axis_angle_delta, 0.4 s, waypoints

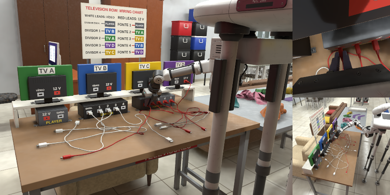R 848 -24 49, 50 0 -87, -1 -100 0, 12. Base. Camera -399 771 467, 82 -52 -25, -53 -85 3

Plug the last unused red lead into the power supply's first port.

position: 0.0 0.0 0.1; rotation: -0.97 -0.24 0.00 0.5; gripper: 2.7
base: 0.0 0.0 0.0
